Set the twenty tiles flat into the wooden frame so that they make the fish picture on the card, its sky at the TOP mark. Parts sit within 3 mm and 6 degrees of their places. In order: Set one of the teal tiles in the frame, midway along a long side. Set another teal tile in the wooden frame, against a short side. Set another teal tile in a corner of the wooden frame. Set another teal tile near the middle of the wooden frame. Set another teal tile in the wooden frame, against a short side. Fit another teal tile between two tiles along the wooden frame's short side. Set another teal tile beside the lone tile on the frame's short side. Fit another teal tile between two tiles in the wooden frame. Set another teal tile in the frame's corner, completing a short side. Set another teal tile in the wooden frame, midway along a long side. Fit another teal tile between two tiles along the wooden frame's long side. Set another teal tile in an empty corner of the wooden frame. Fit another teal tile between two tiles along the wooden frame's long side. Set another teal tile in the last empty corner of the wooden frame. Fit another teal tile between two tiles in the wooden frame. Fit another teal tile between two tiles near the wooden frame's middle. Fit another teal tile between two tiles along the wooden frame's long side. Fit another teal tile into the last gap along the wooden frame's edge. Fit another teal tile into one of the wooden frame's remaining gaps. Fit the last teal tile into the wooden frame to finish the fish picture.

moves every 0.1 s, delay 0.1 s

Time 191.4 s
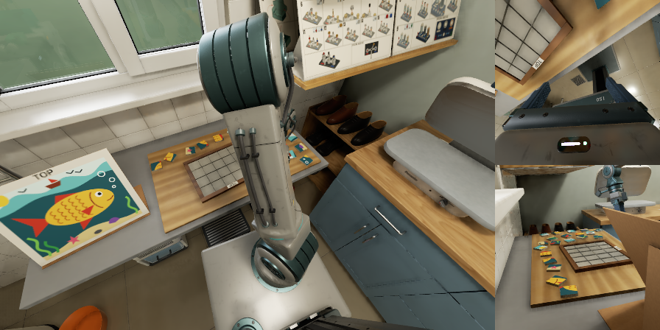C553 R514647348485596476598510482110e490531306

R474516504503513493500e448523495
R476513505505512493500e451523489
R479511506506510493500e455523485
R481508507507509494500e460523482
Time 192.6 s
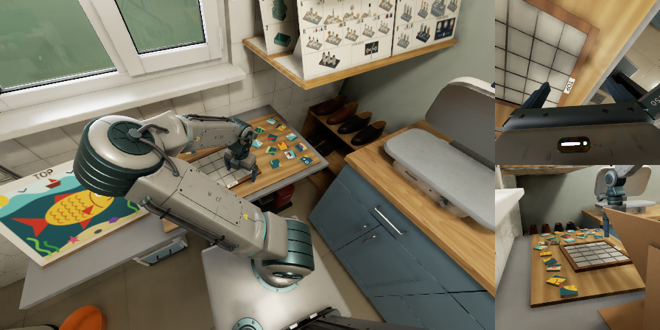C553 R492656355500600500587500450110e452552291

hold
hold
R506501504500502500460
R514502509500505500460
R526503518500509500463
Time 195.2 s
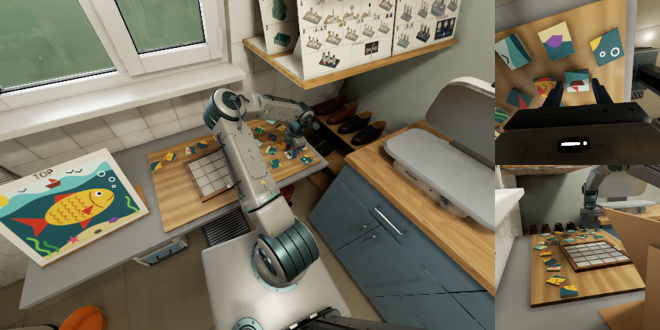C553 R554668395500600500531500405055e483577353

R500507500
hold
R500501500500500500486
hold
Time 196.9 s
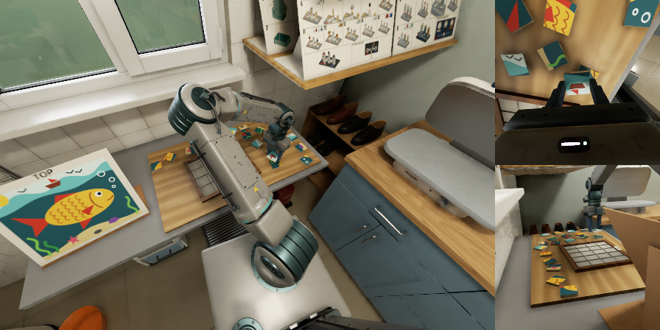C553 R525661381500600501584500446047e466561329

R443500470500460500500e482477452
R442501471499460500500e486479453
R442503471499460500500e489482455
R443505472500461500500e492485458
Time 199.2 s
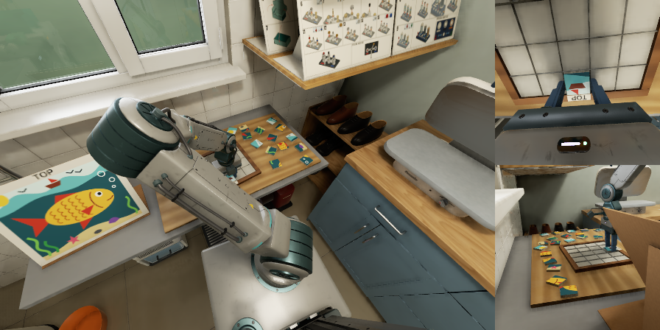C553 R479669358499600501586500551057e457549298

R502494500
R506489501500502500500
R516488505500507500500e505496502
R529489510500513500500e506498511
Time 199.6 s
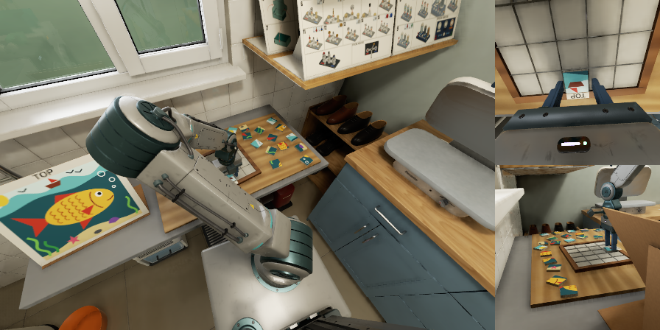C553 R481666358500600501587500549055e458547297

R545491515500520500500e508501523
R557493518500525500500e511504533
R564495521500528500500e514507540
R566496521500529500500e517511545
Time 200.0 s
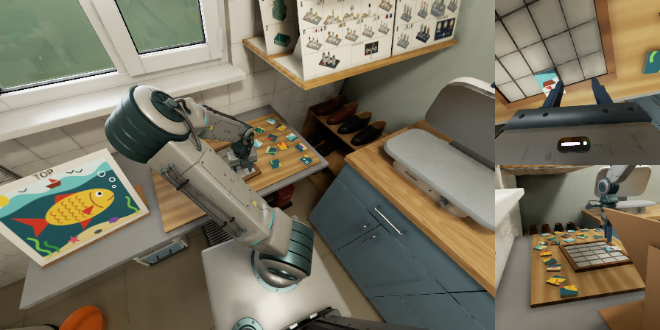C553 R501662365500600501598500520055e463549310

R568497521500529500500e520514547
R568498521500529500500e524516548
R567500522500529500500e527519549
R567502521500529499500e531522548
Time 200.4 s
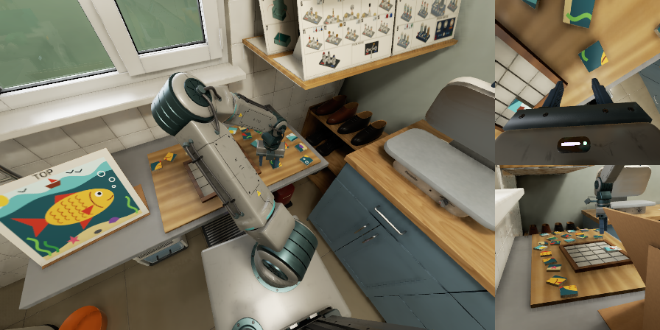C553 R530661374500600501597500476055e473556331

R567504521500529499500e535524546
R566505521500529500500e538525543
R560508519501526500500e539526538
R551511516501522500500e535524530
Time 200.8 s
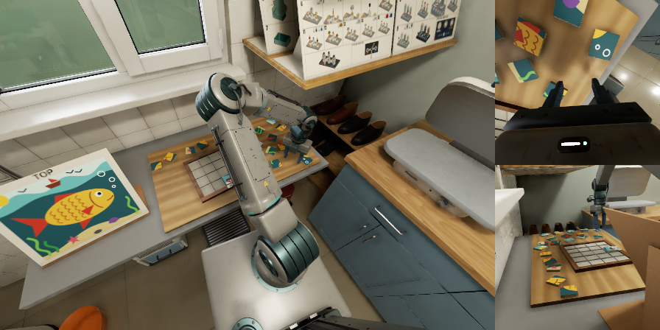C553 R555662381500600500581500442055e485564346

R535510511500516500500
R522507507500510499500
R510503503
R503501501501501500500
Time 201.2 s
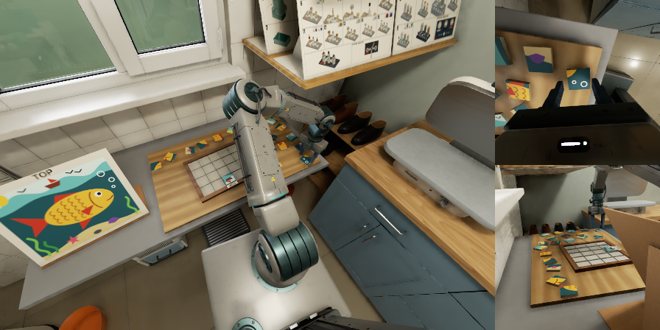C553 R572666387501600500563500423055e498572356

R500500500
hold
hold
hold
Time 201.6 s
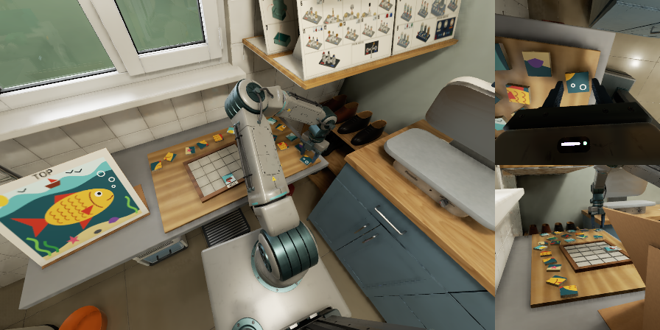C553 R573667387500600501563500423055e498572356

hold
R498504499
R497508497500499499500
R498509498
R499507499
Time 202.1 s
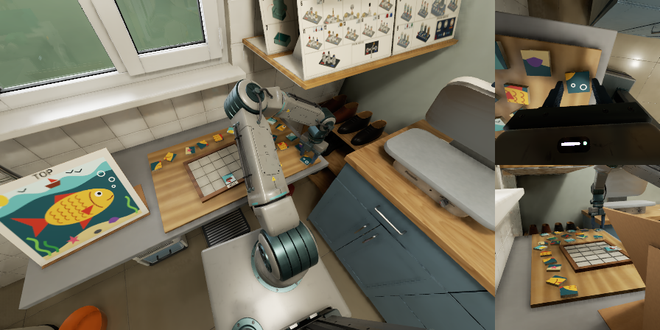C553 R572669386501600501564500423055e497573356

hold
R500501499500500500486
hold
hold
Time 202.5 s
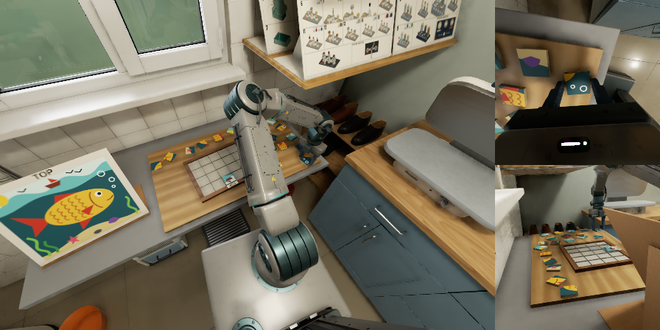C553 R572670386501600501564500423047e497573356

hold
R500499500
R500491500
R499484500500500500490
R494482499e492492494
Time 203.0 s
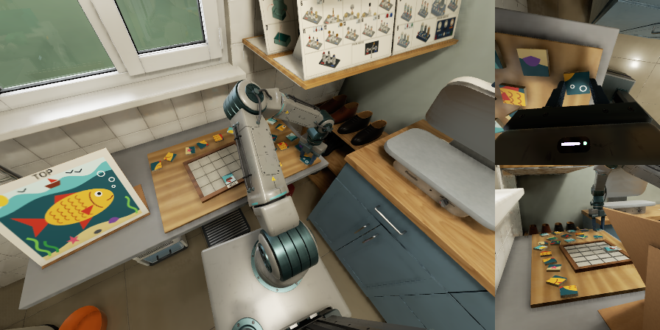C553 R572668386501600501564500423047e497571355

R486485497e486492491
R471489493500501500500e476490485
R458492489500502501500e466488478
R447494486e459488472
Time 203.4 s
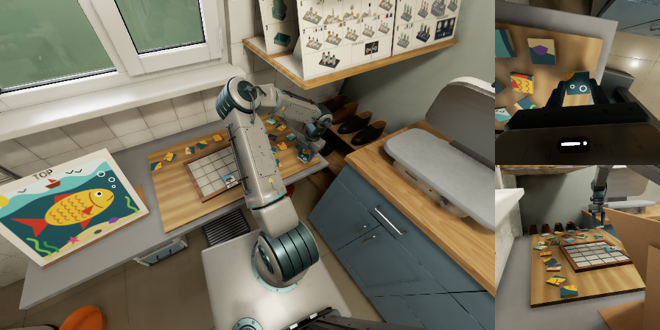C553 R563662384501600501563500423047e487567349

R440496485499502500500e455489466
R437496484499503500500e454490461
R437497484e457493459
R438498484500502501500e460495457
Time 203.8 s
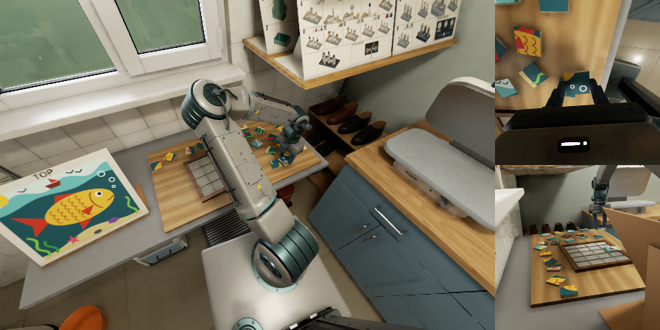C553 R537660377501600501561500420047e468563333

R438499484500502501500e463496455
R437499484500503500500e466498453
R437500484e469500452
R438501484499502500500e472503453
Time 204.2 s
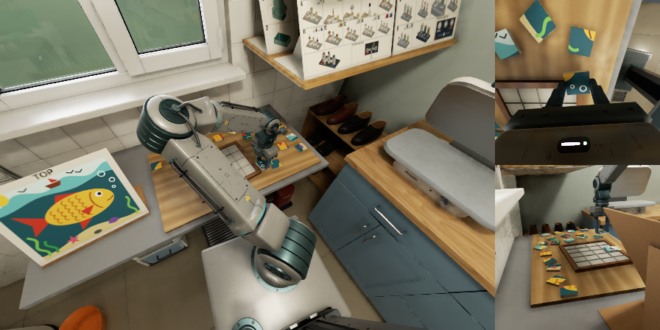C553 R510660371501600501558500418047e452562312

R438502484500502501500e476505453
R438502484500502501500e480506454
R438502484500502501500e483507456
R437503485500503501500e485509458
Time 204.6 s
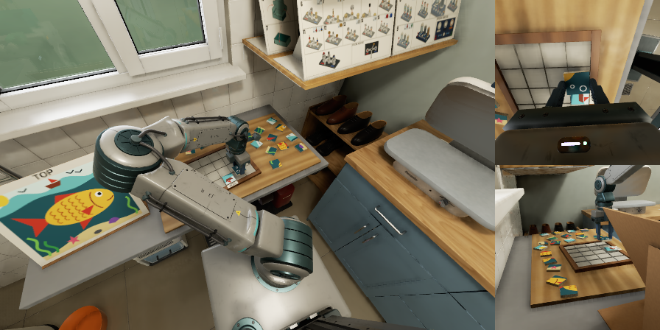C553 R487661365500600501556501417047e445564297

R438505485e487511462
R444507485500502500500e490512469
R453509487e492512476
R467508492500501501500e494510485
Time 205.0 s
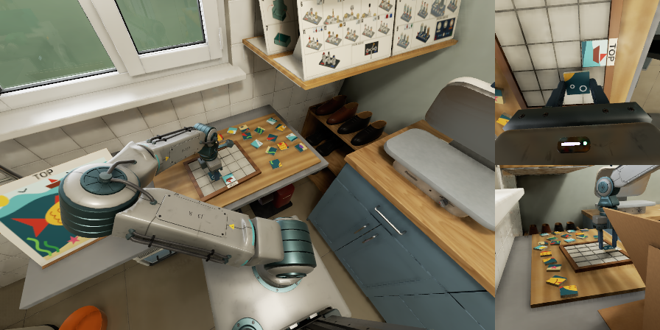C553 R458663358500600501552501415047e438570278

R480506495500501501500e497506493
R491503498
hold
R500500500
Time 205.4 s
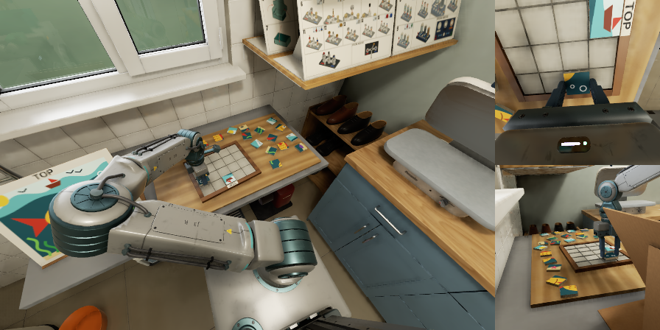C553 R450665356500600501552501414047e437571276

hold
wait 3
R500503500
R499507499
R499508499
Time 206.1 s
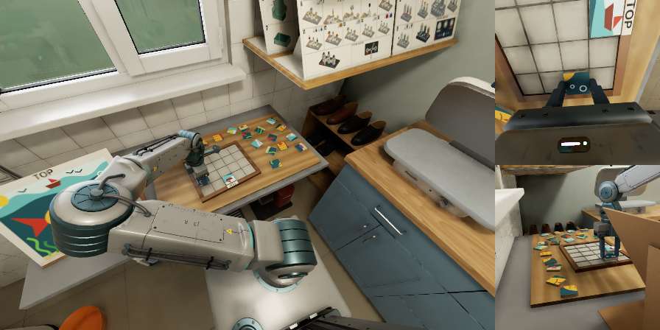C553 R450667356500600501552501414047e437572276

R499506500
R500504500
R500501500500500500510
R500501500500500500508
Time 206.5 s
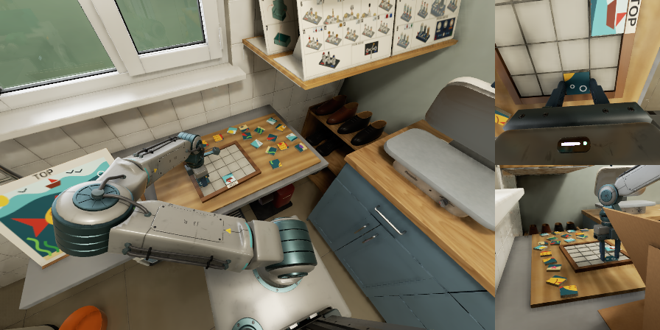C553 R450668356500600501552501414049e436573276

hold
hold
R500499500
R501494502
R502490505500501500500
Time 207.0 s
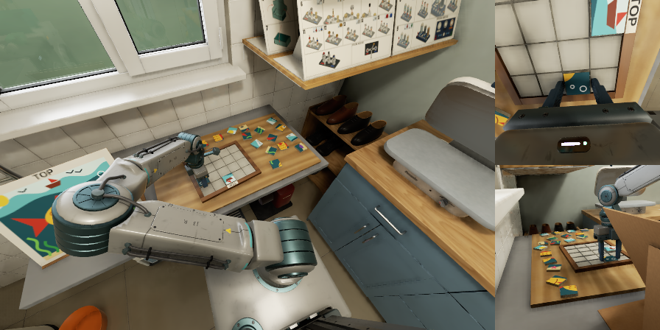C553 R450668356500600501552501414055e436573276

R505488515499505500500
R509489527499508501500e500503524
R513491541500512501500
R517494552500515501500
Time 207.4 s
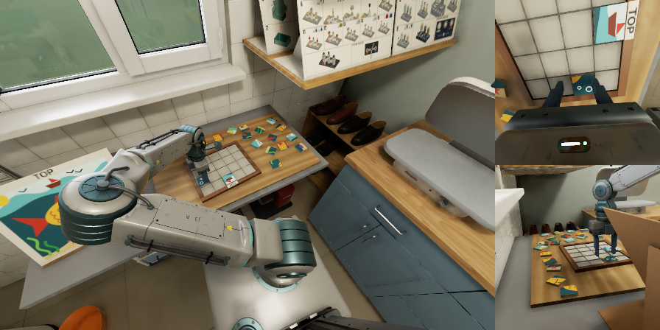C553 R453663364499600500544501410055e437573286

R519495558499516502500e507512557
R521497560499517502500e510516558
R521498561500518502500e515516558
R520499561500518502500e519516556
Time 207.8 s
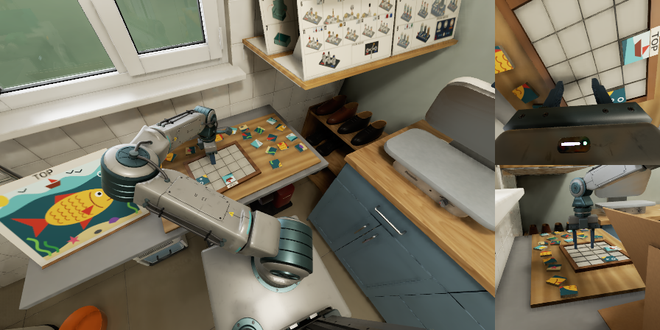C553 R461662389497600499520500402055e441579311

R520500561501517502500e523517555
R520502561501517502500e526520552
R520503561501518502500e531522552
R520505560501518502500e535523550
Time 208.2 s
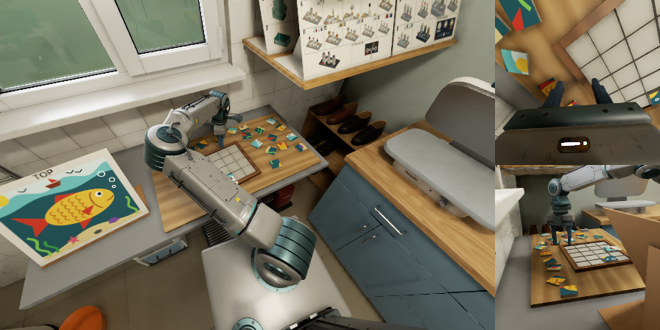C553 R470662415495600500494500400055e453588334

R518508555501516502500e537523545
R515510547501513502500e536522538
R511510534501509502500
R506508521501506502500
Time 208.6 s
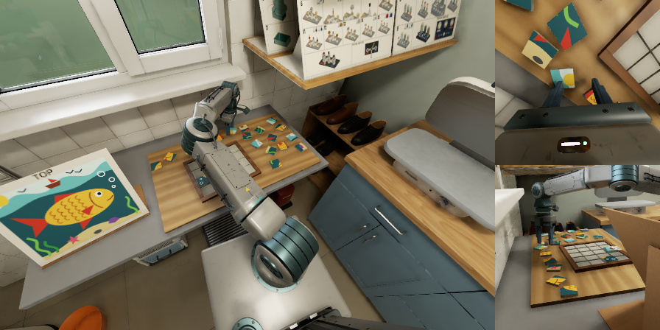C553 R478665437493600502473500404055e468597350

R501504509
hold
R500499500501500500500
R500499500
